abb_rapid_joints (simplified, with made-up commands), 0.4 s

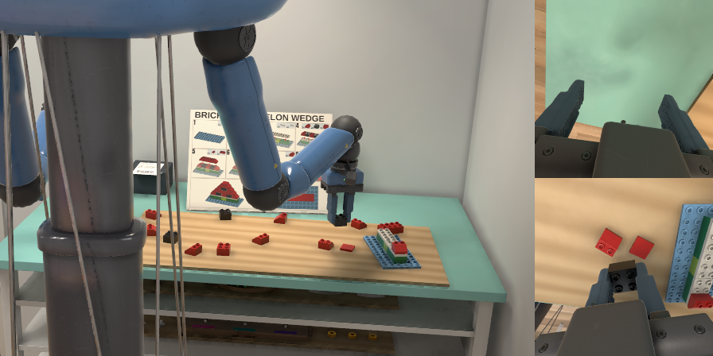R joints 40 17 92 0 -110 -55, 428 -507 100, 0 1 -100, 25 -97 -1, 30. L joints -3 14 99 0 -113 3, 508 194 112, 0 0 -100, 0 -100 0, 94. Torso joints 725. Base. Camera -1308 -228 767, 95 -5 -31, -4 -100 4
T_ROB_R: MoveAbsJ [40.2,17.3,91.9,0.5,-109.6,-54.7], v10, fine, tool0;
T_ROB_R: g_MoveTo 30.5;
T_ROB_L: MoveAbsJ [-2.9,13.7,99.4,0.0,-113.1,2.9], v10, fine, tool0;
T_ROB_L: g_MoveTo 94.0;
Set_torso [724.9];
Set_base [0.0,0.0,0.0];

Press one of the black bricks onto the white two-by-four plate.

T_ROB_R: MoveAbsJ [51.1,25.6,78.4,-0.3,-104.4,-58.7], v300, fine, tool0;
T_ROB_R: g_MoveTo 0.0;
Set_base [0.1,0.1,0.0];
